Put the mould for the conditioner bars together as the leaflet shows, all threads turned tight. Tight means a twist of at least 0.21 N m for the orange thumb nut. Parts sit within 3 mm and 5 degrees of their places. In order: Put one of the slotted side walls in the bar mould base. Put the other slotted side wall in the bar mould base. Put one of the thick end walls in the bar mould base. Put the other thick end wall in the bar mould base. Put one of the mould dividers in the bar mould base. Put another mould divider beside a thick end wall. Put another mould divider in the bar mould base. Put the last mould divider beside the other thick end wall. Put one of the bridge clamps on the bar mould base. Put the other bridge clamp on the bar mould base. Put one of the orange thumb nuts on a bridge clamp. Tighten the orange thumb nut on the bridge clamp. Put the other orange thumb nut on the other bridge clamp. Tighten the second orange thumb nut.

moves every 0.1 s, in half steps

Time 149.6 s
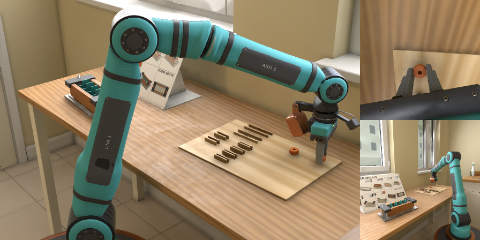C526 R599691564500600500449500414027

R469400518500492500500
R443408533500482500500
R419424548500474500500
R398448559500468500500
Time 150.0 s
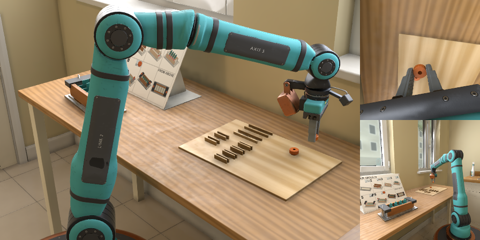C526 R591676569500600500457500410027

R387466565500466500500
R384482565501464502500
R383488567501464502500
R382492568501464502500
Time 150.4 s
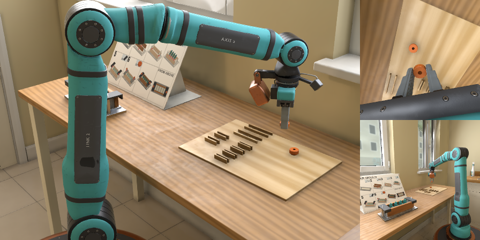C526 R571672580500600500478500403027

R382494568502464500500
R382494567502462500500
R383494566502462500500
R382494567500462502500
